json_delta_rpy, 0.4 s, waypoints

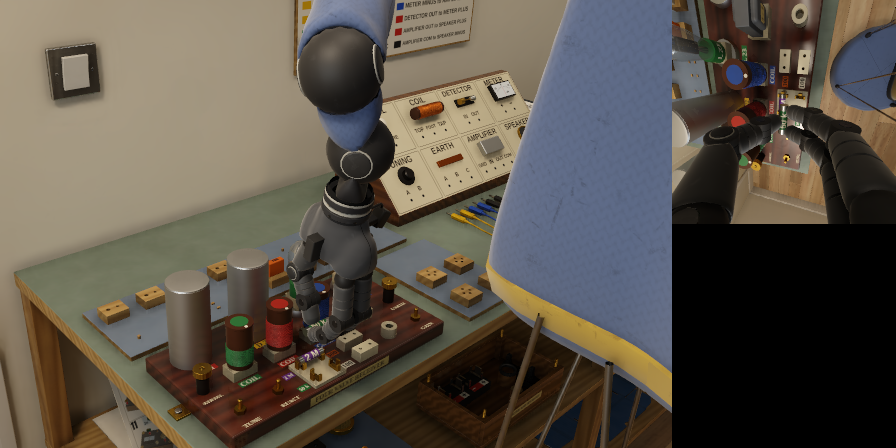R 447 99 116, 23 -1 -97, -97 0 -23, 4, tips 0 -15 177, 15 12 179, -15 12 179. Base. Camera -166 665 670, 65 -62 -44, -68 -73 4

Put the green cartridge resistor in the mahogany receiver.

{"arm": {"position": {"x": -15.4, "y": -1.5, "z": -37.1}, "rotation": {"roll": 0.1, "pitch": -0.5, "yaw": 0.0}, "grip": 0.00, "thumb": {"thumb_x": 0.0, "thumb_y": 4.6, "thumb_z": -1.5}, "index": {"index_x": 0.0, "index_y": -5.0, "index_z": -2.0}, "middle": {"middle_x": 0.0, "middle_y": -4.0, "middle_z": -0.9}}, "base": {"forward": -0.1, "left": 0.1, "turn_left": 0.0}}
